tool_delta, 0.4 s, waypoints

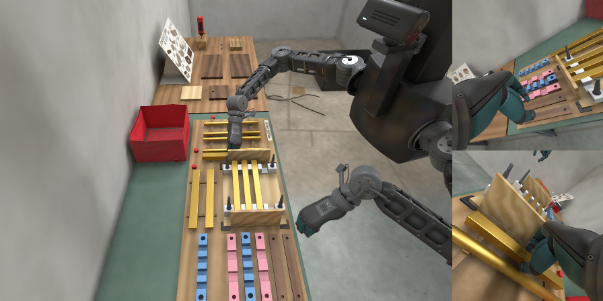R 21 873 859, -18 98 -9, 2 -9 -100, 16, tips 15 25 124, 15 69 125, 7 44 74, -10 40 66. L 230 727 406, 0 100 0, 96 0 28, 12, tips 15 -28 124, 15 -66 125, 6 -44 74, -10 -40 66. Base. Camera 1698, -1 70 71, 100 1 0

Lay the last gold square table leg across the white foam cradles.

R500500500500500500484t501513497i502484496m500500498r500500498 L500500500t500500500i500501500m500500500r500500500 B500500500
